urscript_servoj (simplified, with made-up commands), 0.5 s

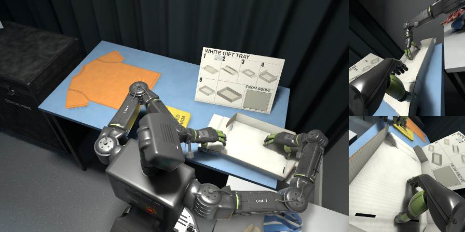R joints 76 61 -62 63 115 -91 -76, 502 -404 815, 2 3 -100, 20 98 3, 96, tips 15 -12 123, 21 106 124, 4 106 125, -12 107 122, -28 105 102. L joints 94 13 -88 131 -146 71 -100, 337 -142 878, 28 -33 -90, -59 69 -43, 70, tips 15 -5 125, 21 -89 126, 4 -89 125, -12 -90 122, -28 -92 108. Torso joints 231. Base. Camera -324 -269 1892, 56 29 -78, 48 -88 1
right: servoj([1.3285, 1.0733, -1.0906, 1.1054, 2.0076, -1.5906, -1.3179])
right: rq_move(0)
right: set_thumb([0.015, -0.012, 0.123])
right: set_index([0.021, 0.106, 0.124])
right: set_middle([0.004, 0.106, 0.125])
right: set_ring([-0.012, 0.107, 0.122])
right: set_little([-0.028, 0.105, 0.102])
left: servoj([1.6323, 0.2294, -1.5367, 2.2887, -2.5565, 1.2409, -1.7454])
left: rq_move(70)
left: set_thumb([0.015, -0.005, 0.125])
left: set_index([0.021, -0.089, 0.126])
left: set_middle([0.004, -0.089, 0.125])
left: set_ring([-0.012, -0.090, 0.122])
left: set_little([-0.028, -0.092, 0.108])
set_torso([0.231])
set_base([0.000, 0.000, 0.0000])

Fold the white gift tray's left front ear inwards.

right: servoj([1.3220, 1.0689, -1.1013, 1.1075, 1.9936, -1.5880, -1.3150])
right: rq_move(21)
right: set_thumb([0.017, -0.008, 0.124])
right: set_index([0.021, 0.106, 0.125])
right: set_middle([0.004, 0.100, 0.127])
right: set_ring([-0.012, 0.107, 0.121])
left: servoj([1.5903, 0.2632, -1.5864, 2.2484, -2.6141, 1.1550, -1.7777])
left: rq_move(69)
left: set_thumb([0.015, -0.005, 0.124])
left: set_middle([0.004, -0.090, 0.125])
left: set_little([-0.028, -0.092, 0.109])
set_base([0.000, 0.000, -0.0001])
